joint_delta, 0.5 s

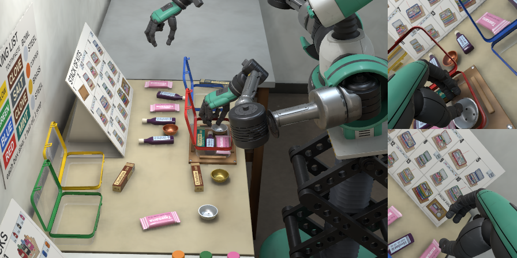R joints 106 73 -85 94 91 -58 3, 595 -344 203, 8 3 -100, 94 33 9, 34, tips 15 22 125, 24 72 125, 6 72 125, -10 40 66, -21 39 60. L joints 89 16 -94 118 37 -95 99, 418 -74 54, 7 -1 -100, -100 4 -7, 12, tips 15 -33 124, 23 -61 125, 7 -60 125, -10 -40 62, -22 -40 56. Torso joints 200. Base. Camera 488 1582 1075, 0 -84 -54, -100 0 1

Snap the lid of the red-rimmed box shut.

Rt500499500i500500501m500500500r500500499l501500499 L512500516506518489494501t500500500i500499500m500499500r500500503l500500503 B500500500
